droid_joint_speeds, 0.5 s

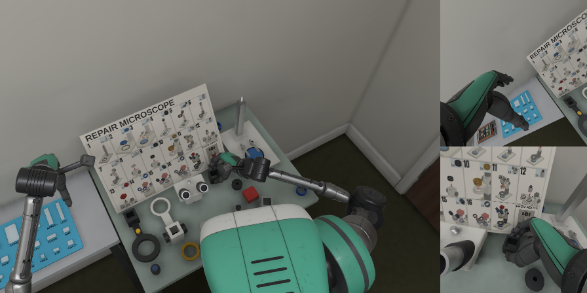R joints 36 54 -38 122 35 -59 76, 529 -136 29, 11 49 -86, 97 -22 0, 32, tips 14 23 124, 24 69 125, 6 70 125, -10 41 61, -21 40 55. L joints 103 62 -53 101 75 -98 33, 540 296 341, 0 0 -100, -100 0 0, 96, tips 15 12 123, 21 -106 124, 4 -106 125, -13 -107 122, -28 -104 102. Torso joints 180. Base. Camera -44 184 1229, 47 -27 -84, -48 -88 2

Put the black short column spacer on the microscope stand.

[0.04, 0.01, 0.03, 0.03, 0.06, -0.06, -0.01, 0.83, 0.000, 0.000, 0.000, 0.000, 0.000, 0.000, 0.000, 0.000, 0.000, 0.000, 0.002, -0.008, -0.001, 0.002, -0.005, 0.00, 0.00, 0.00, 0.00, 0.00, 0.00, 0.00, 0.00, 0.000, 0.000, 0.000, 0.000, 0.000, 0.000, 0.000, 0.000, 0.000, 0.000, 0.000, 0.000, 0.000, 0.000, 0.000, 0.000, 0.000, 0.000, 0.000]
